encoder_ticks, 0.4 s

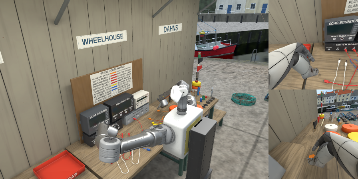R joints 81 73 -123 71 -139 38 -12, 684 -665 69, 64 -1 -77, -1 -100 0, 16, tips 15 28 134, 17 74 135, 6 47 79, -11 43 71. L joints 85 108 -90 131 -115 41 -89, 494 346 253, 18 -38 -91, -91 -42 0, 16, tips 15 -28 134, 16 -74 135, 7 -47 80, -11 -43 71. Torso joints 783. Base. Camera -463 1064 1168, 62 -69 -38, -75 -66 -3
2965,2873,649,2861,469,2476,1908,16,15,28,134,17,74,135,6,47,79,-11,43,71,3010,3275,1019,3537,734,2520,1034,16,15,-28,134,16,-74,135,7,-47,80,-11,-43,71,783,0,0,2048

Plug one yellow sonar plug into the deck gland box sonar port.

3007,2908,629,2920,466,2497,1905,16,15,28,134,16,74,135,7,47,79,-11,44,71,3009,3273,1019,3535,732,2520,1035,16,15,-27,134,16,-74,135,7,-48,81,-11,-43,71,784,0,0,2048
